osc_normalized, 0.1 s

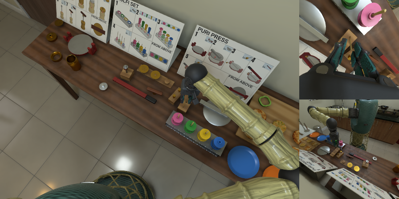R 583 -429 141, 0 1 -100, 12 99 1, 24. Base. Camera 207 -256 1043, 38 1 -93, -1 -100 -1

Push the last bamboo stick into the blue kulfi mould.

[0.000, 0.000, 0.000, 0.000, 0.000, 0.000, 1.00, 0.000, 0.000, 0.000]
